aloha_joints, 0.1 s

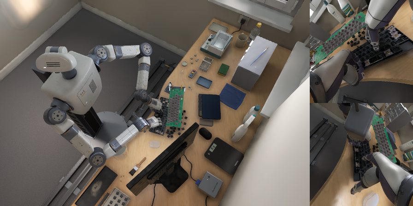R joints 45 15 -65 93 49 -67 -4, 484 68 47, -4 -8 -100, 39 92 -9, 96, tips 15 -12 123, 21 106 124, 4 106 125, -13 107 122, -28 104 102. L joints 49 50 -87 118 15 -78 94, 465 198 12, 0 0 -100, -97 -25 0, 0, tips 17 -41 106, 19 -54 108, 7 -44 65, -10 -41 57, -21 -41 52. Torso joints 679. Base. Camera 807 -446 1568, -22 40 -89, 91 42 -3
[0.848, 0.877, -1.517, 2.060, 0.256, -1.357, 1.640, 0.00, 0.017, -0.041, 0.106, 0.019, -0.054, 0.108, 0.007, -0.044, 0.065, -0.010, -0.041, 0.057, -0.021, -0.041, 0.052, 0.789, 0.266, -1.133, 1.615, 0.861, -1.178, -0.062, 1.00, 0.015, -0.012, 0.123, 0.021, 0.106, 0.124, 0.004, 0.106, 0.125, -0.013, 0.107, 0.122, -0.028, 0.104, 0.102, 0.679, 0.000, 0.000, 0.000]

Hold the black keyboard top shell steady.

[0.845, 0.876, -1.519, 2.056, 0.256, -1.356, 1.642, 0.01, 0.020, -0.058, 0.095, 0.023, -0.035, 0.095, 0.007, -0.044, 0.063, -0.011, -0.042, 0.057, -0.021, -0.041, 0.051, 0.790, 0.265, -1.133, 1.614, 0.861, -1.178, -0.062, 1.00, 0.015, -0.012, 0.123, 0.021, 0.106, 0.124, 0.004, 0.106, 0.125, -0.013, 0.107, 0.122, -0.028, 0.104, 0.102, 0.679, 0.000, 0.000, 0.000]
